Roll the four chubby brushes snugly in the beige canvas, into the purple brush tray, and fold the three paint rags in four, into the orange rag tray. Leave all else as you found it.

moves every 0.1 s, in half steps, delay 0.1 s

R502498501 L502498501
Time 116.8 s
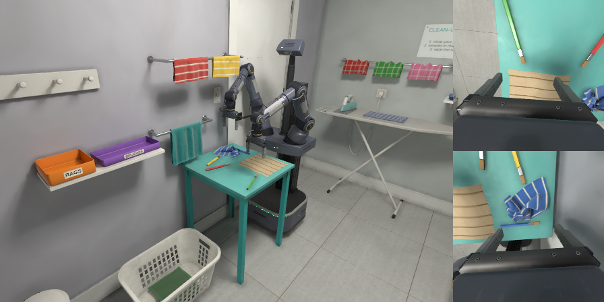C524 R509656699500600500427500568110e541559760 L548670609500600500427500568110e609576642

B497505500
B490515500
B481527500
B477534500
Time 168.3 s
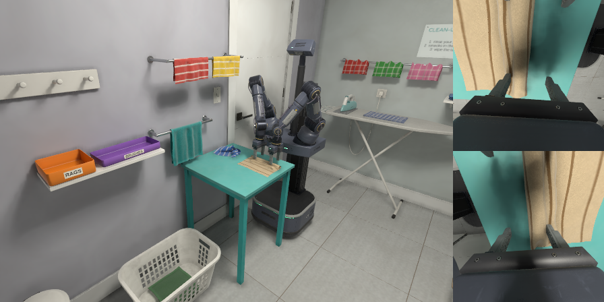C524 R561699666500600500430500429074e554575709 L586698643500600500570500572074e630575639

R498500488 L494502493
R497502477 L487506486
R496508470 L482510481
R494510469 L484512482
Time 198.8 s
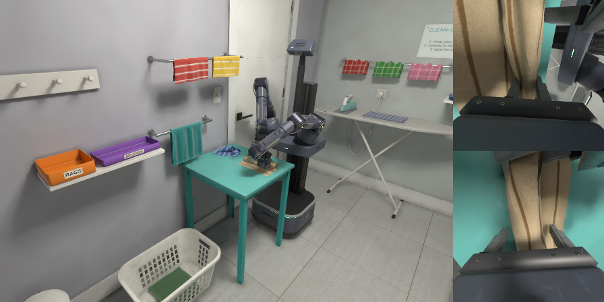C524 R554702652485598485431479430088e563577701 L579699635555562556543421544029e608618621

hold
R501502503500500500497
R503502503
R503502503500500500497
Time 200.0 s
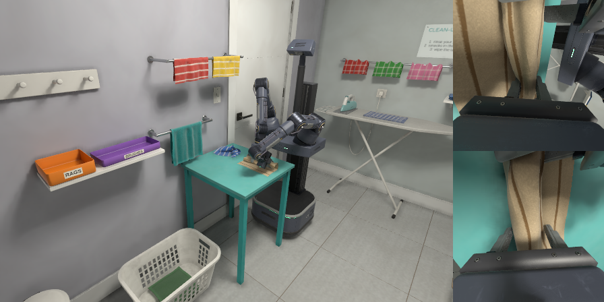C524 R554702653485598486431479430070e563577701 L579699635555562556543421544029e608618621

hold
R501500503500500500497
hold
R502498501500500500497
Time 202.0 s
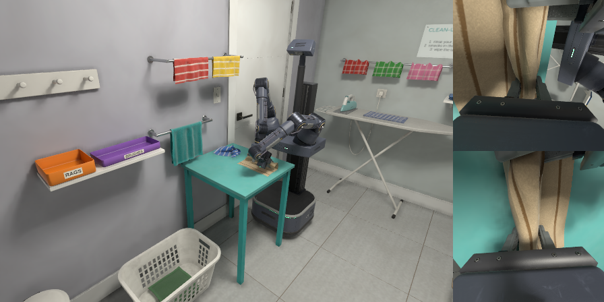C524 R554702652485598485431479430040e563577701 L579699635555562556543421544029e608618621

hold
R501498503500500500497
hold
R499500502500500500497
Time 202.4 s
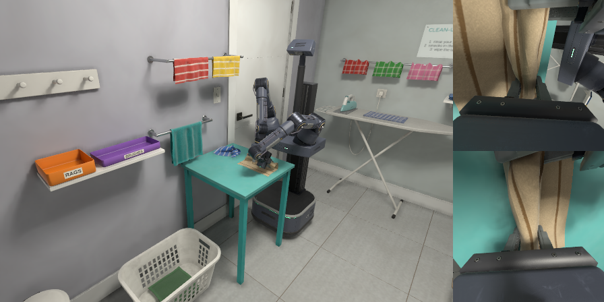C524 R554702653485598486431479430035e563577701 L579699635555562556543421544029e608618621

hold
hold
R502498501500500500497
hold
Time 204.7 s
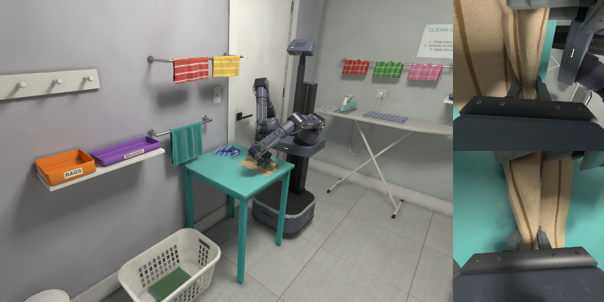C524 R554702653486598486431480430031e563577701 L579699635555562556543421544029e609618621

hold
hold
hold
hold
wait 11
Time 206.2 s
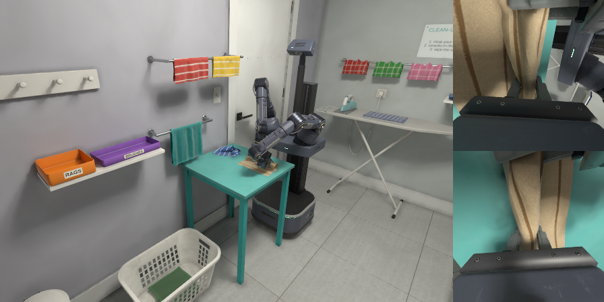C524 R554702653486598486431480430031e563577701 L579699635555562556543421544029e608618621

hold
hold
hold
hold
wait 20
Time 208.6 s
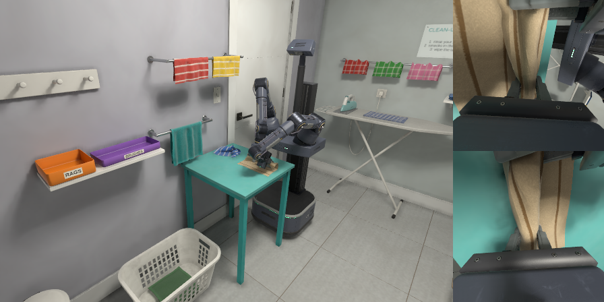C524 R554702653486598486431480430031e563577701 L579699635555562556543421544029e608618621

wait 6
L501496503502500501510
L503492503500500500519
L501488503498502504500
L499488502495502507531
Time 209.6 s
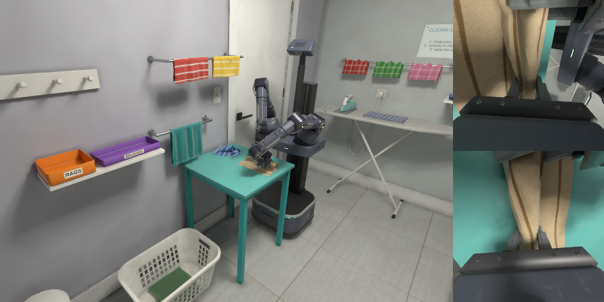C524 R554702653486598486431480430031e563577701 L579698635555562557542421545029e609618621

R499500502500500500497 L500490500488500512500
L500494500481500518521
L498496499477500523500
L497500497474500526508
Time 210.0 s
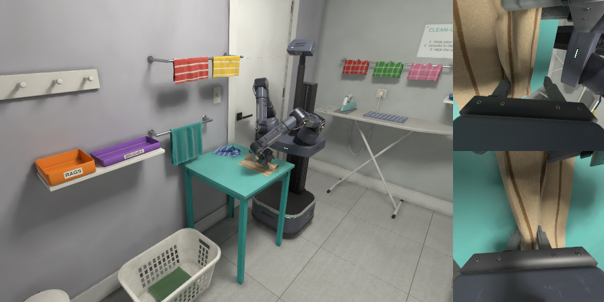C524 R554702653486598486431480430030e563577701 L579697635548573549551431552070e614607622

L498504495474500526500
L497506497474500526506
L495508496474500526500
L495510496471500527500
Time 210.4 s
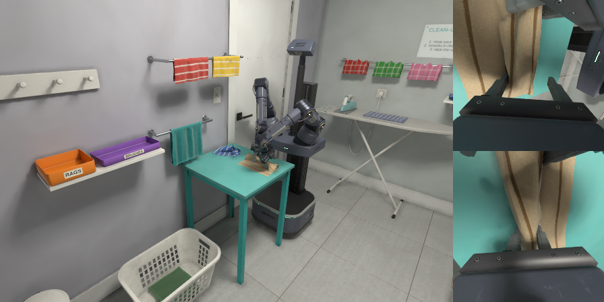C524 R554702653486598486431480430030e562577701 L578698634535587536561450562084e619598623

L495514496472500525500
L495514496471500527500
L496514494473500528500
L497514497474500526503
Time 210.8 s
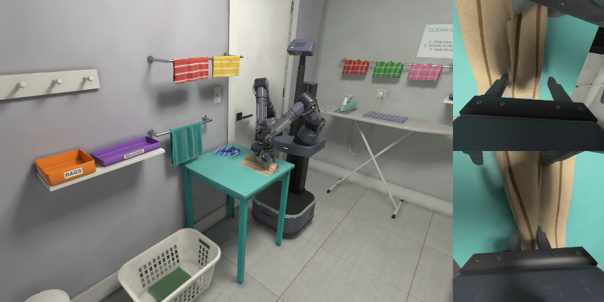C524 R554702653486598486431480430030e562577701 L577701633516597516568477570084e623589628

L496512498477500523500
L497508501481500520500
L500504500488500512500
hold
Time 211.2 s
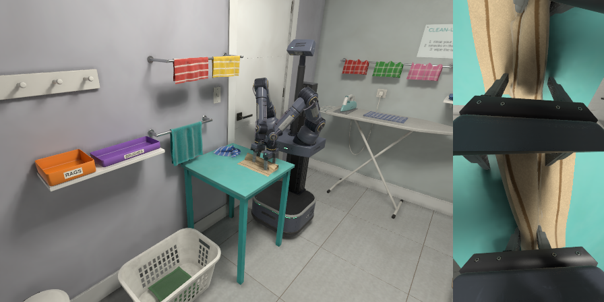C524 R554702653486598486431480430030e562577701 L576703632499600500570501572087e624582633

hold
hold
hold
hold
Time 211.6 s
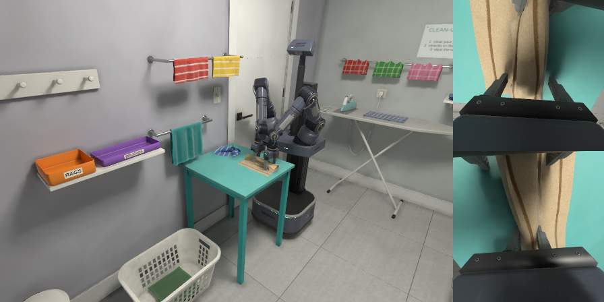C524 R554702653486598486431480430030e562577701 L576704632497600498570503571087e624582634

L499500502501500498497
L497500501502500496500
L497500501
L497500501500500500497
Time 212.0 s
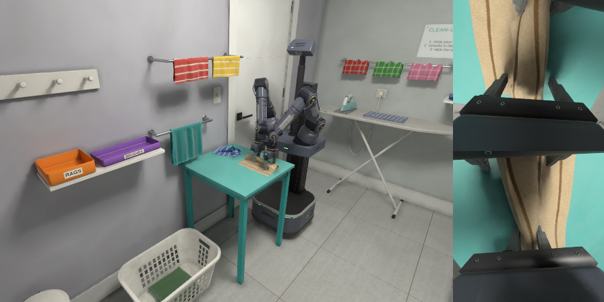C524 R554702653486598486431480430030e562577701 L576704632499600499570502571084e624582633

hold
L500498500500500500497
hold
L502498501500500500497
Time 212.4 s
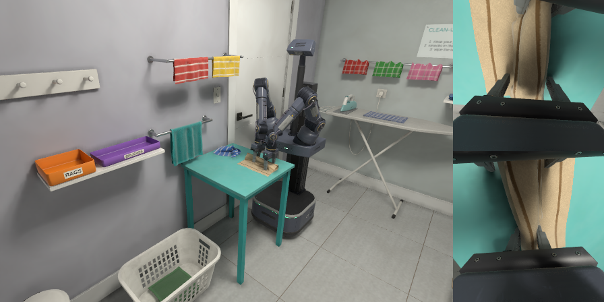C524 R554702653486598486431480430030e562577701 L575704632499600499570502571078e624583633

hold
L501498503500500500497
hold
L499498502500500500497
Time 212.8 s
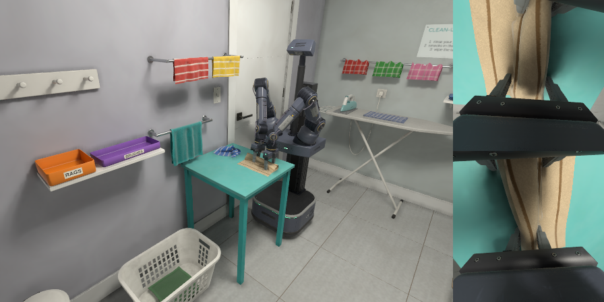C524 R554702653486598486431480430030e562577701 L576704632499600499570501571072e624583633

hold
L502500501500500500497
L502500501
L502500501500500500497
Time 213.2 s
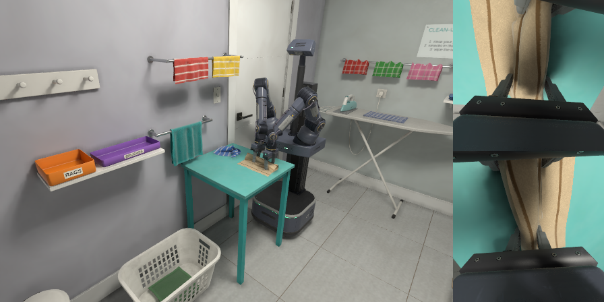C524 R554702653486598486431480430030e562577701 L576704632499600499570501572066e624583633

L499498502
L499498502499500502497
hold
L502498501500500500497
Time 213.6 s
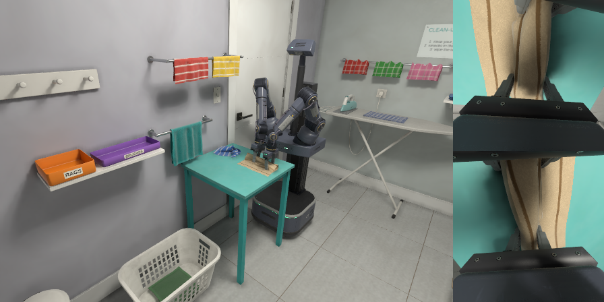C524 R554702653486598486431480430030e562577701 L575704632498600499570502571060e624583633

hold
L500498500500500500497
hold
L501500503498500499497
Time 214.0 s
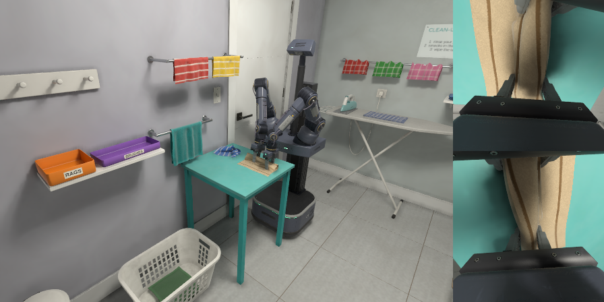C524 R554702653486598486431480430030e562577701 L575704632498600499570502571054e624583633

L501500503
L501498503500500500497
hold
hold
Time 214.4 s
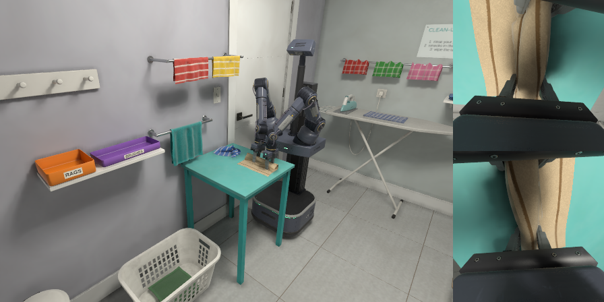C524 R554702653486598486431480430030e562577701 L575704632499600499570502571048e623583633

hold
L500500500500500500497
hold
L500498500500500500497
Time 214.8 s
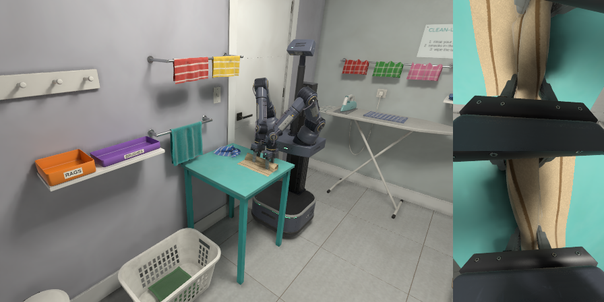C524 R554702653486598486431480430030e562577701 L575704632499600499570502572045e624583633

hold
L499498502500500500497
hold
hold
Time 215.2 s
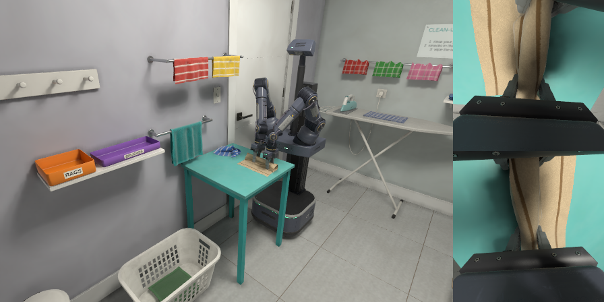C524 R554702653486598486431480430030e562577701 L575704632499600499570501572039e624583633

hold
L501498503499500502497
L501498503497500503500
L502498501497500503497
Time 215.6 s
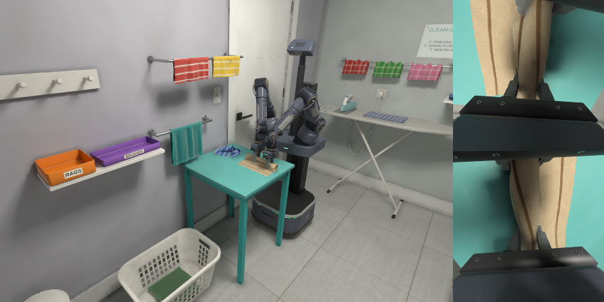C524 R554702653486598486431480430030e562577701 L575704632498600499570502571037e624582634

hold
L502498501500500500497
hold
L499500502500500500497
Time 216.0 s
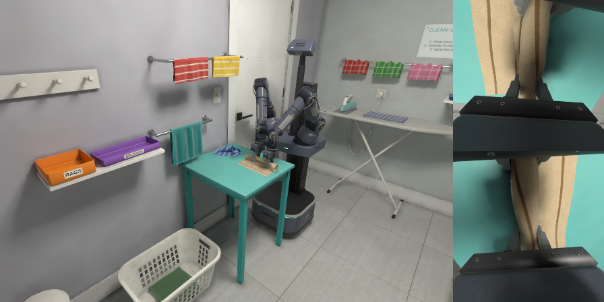C524 R554702652486598486431480430030e562577701 L575704632497600498570504571032e624582634

hold
L499498502500500500497
hold
hold
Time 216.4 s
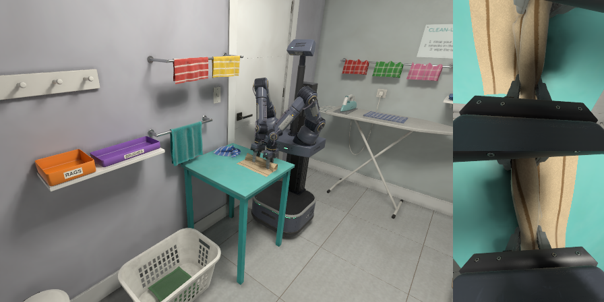C524 R554702653486598486431480430030e562577701 L575704632498600498570503571029e624582634

R505500504508498492500 L503498503501500498500
R507502505515498485509 L505498504501500498510
R505502504519500480500 L505498504503500497500
R507500505519500482500 L505498504503500497500
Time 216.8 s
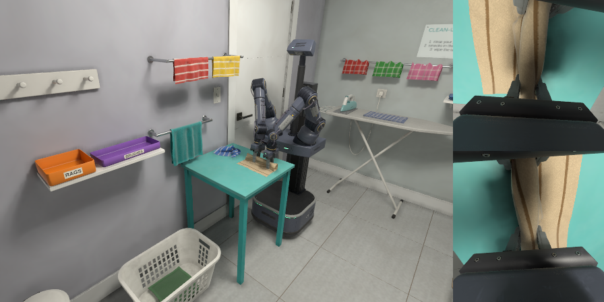C524 R554703653491599491430487429030e557579702 L576704632498600498570502571029e624582634

R507500505512500488500
L502498505
R506500507 L506498507
R509500508 L509498510
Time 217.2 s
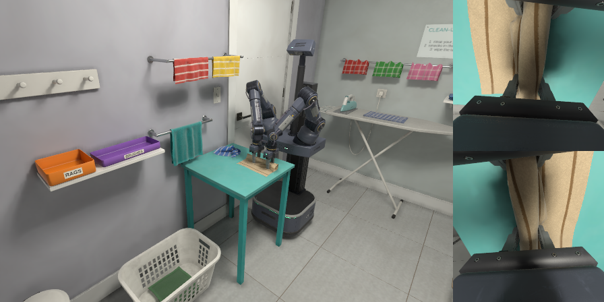C524 R555703654500600500430500429039e550583702 L576704633500600500570500571039e624582633

R509498510 L509500510
R508498512 L510500511
R509500510 L510498511
R510500511 L510498511
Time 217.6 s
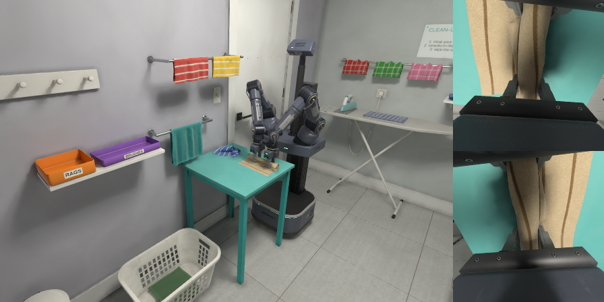C524 R557703656500600500430500429039e551581703 L578704635500600500570500571039e625581634

R510498511 L510500511
R509498510 L509500510
L506498507
hold
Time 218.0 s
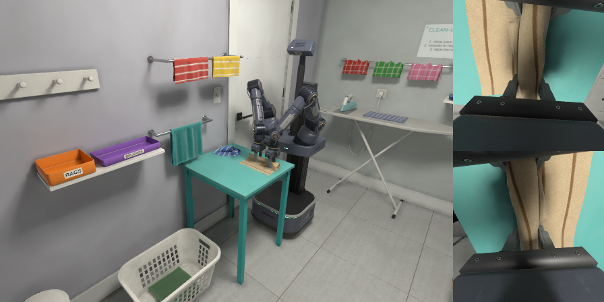C524 R559703657500600500430500429039e552581703 L580704637500600500570500571039e625580635

R501498503
hold
L501498503500500500507
hold
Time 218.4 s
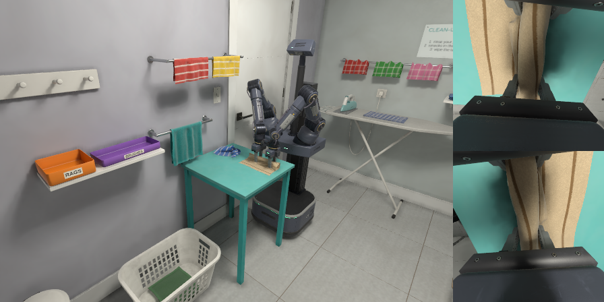C524 R559703658500600500430500429039e552581703 L580704637500600500570500571039e625580635

hold
hold
L500498500500500500507
hold
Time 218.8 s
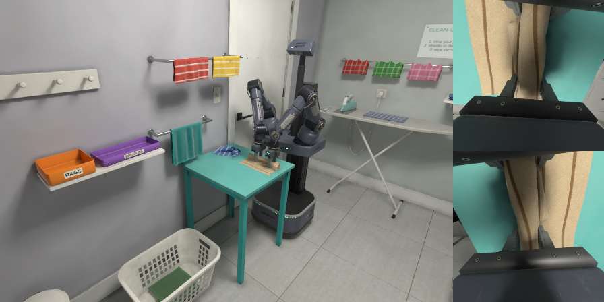C524 R559703658500600500430500429039e552581703 L580703637500600500570500571052e625580635

L498498504502500501500
L491498511508500508500
L483498519515500515500
L479498524519500521500
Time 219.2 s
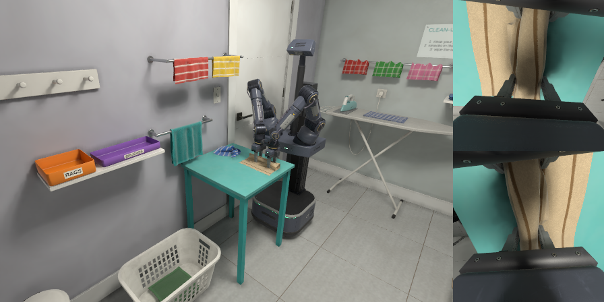C524 R559703658500600500430500429039e552581703 L579703638496600504570500571053e627581632

L476496525519500521500
L477496523518500519500
L478498521518500519500
L481500520516500518500
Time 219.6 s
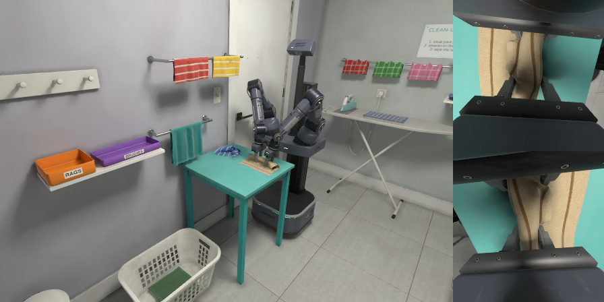C524 R559703658500600500430500429039e552581703 L574703643482597518570500571053e634586625

L483498519514500517500
L490498513509500510500
hold
L498498504
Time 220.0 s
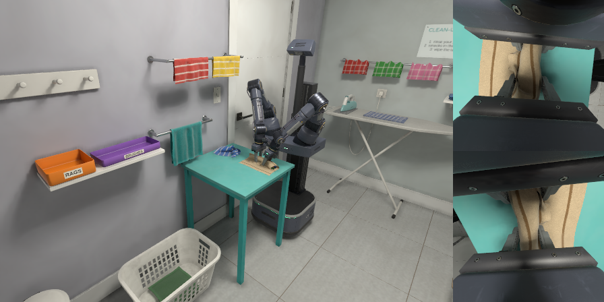C524 R559703658500600500430500429039e552581703 L571703646473593526570500571053e637589621

L499498502500500500497
hold
L502500501
L501500503500500500497
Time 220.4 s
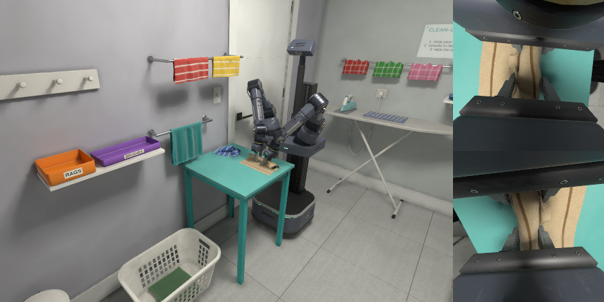C524 R559703658500600500430500429039e552581703 L571703646473593526570500571050e637589621

hold
hold
L502498501500500500497
hold
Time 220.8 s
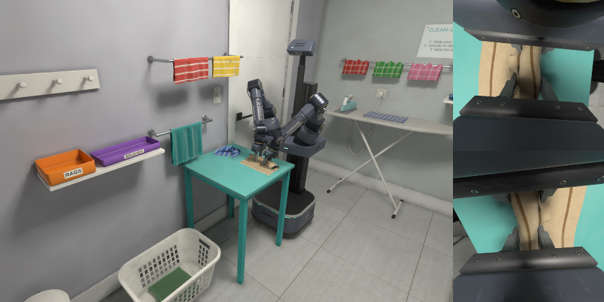C524 R559703658500600500430500429039e552581703 L571703646473593526570500571047e637589621

L500500500500500500497
L499500502
hold
L501498503500500500497
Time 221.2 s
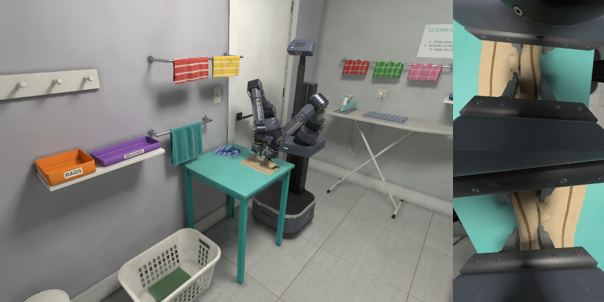C524 R559703658500600500430500429039e552581703 L571703646473593526570500571041e637589620

hold
L502498501500500500497
hold
hold
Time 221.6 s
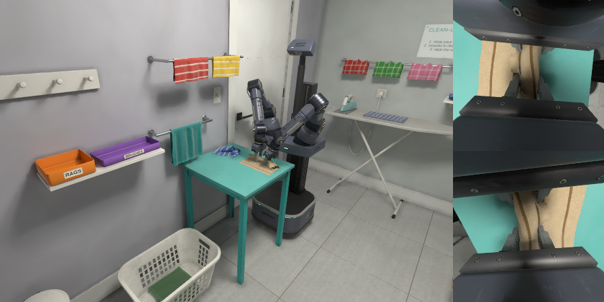C524 R559703658500600500430500429039e552581703 L571703646473593527570500571035e637589620

L499500502
hold
hold
L501498503500500500503
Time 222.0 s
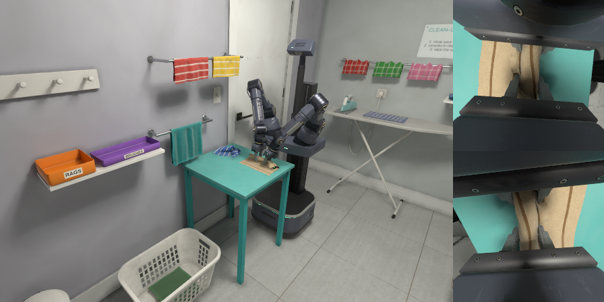C524 R559703658500600500430500429039e552581703 L571703646473593527570500571035e637589620

hold
hold
hold
L501500503499500502497
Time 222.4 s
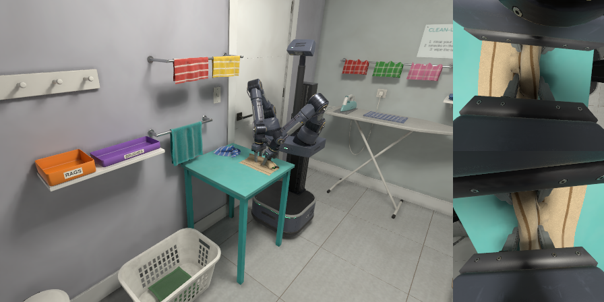C524 R559703658500600500430500429039e552581703 L571703646473593527570500571038e637589620

hold
hold
L502498501500500500509
hold
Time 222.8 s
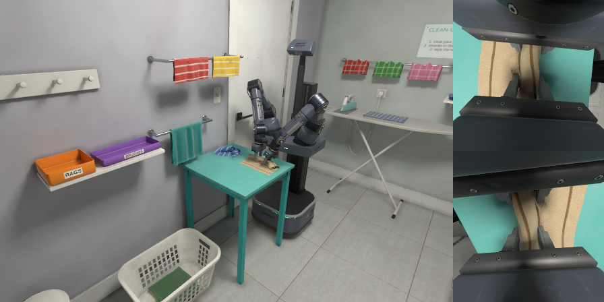C524 R559703658500600500430500429039e552581703 L571703646473592526570500571035e637589620

hold
hold
hold
hold
L504498506500500500511
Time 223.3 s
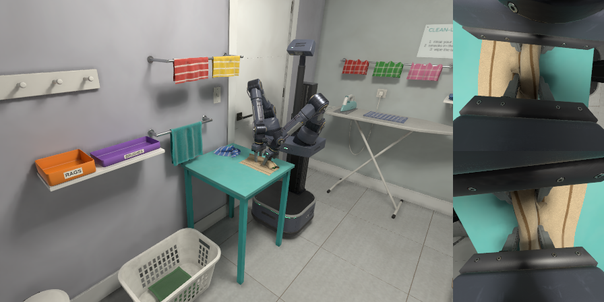C524 R559703658500600500430500429039e552581703 L571703646473592527570500571037e637589620

L507498509
hold
L504500502499500497500
L509500493492500492500
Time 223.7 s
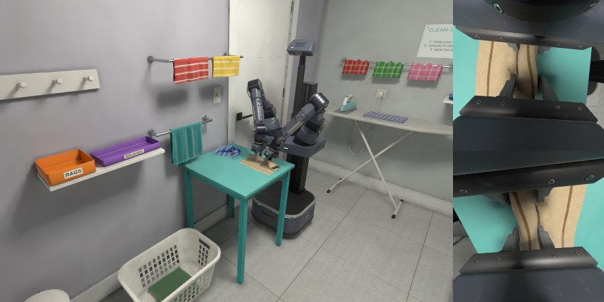C524 R559703658500600500430500429039e552581703 L572703647473592527570500571048e637589621

L517498486486500487500
L520498485483500484500
L521498483484500482500
L518500484486500483500
